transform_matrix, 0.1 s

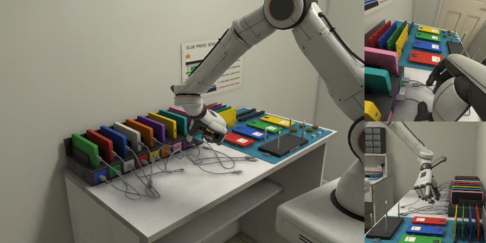R 691 30 49, 38 0 -92, -8 -100 -4, 27, tips 23 33 155, 23 100 156, 9 61 103, -14 56 89, -31 57 80. Base. Camera -288 748 572, 79 -51 -34, -55 -84 -2
matrix: 0.920 -0.085 0.384 0.691 -0.093 -0.996 0.002 0.030 0.382 -0.037 -0.924 0.049; gripper: 0.027; thumb: 0.023 0.033 0.155; index: 0.023 0.100 0.156; middle: 0.009 0.061 0.103; ring: -0.014 0.056 0.089; little: -0.031 0.057 0.080
base: 0.000 0.000 0.000

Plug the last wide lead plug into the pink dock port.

matrix: 0.888 -0.287 0.358 0.676 -0.289 -0.956 -0.051 0.020 0.357 -0.058 -0.932 0.053; thumb: 0.023 0.032 0.155; middle: 0.009 0.061 0.105; ring: -0.014 0.056 0.092; little: -0.031 0.057 0.082
